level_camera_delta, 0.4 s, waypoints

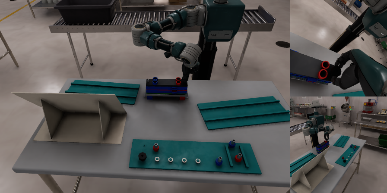R 189 614 846, -1 100 0, 30 0 95, 31, tips 16 23 124, 24 68 126, 7 70 125, -10 40 66, -22 39 59. Base. Camera 751, -2 66 75, 100 4 0

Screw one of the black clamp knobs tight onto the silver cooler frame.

R500500500499513501490t500509499i499492498m499495499r500500500l500500499 B500500500
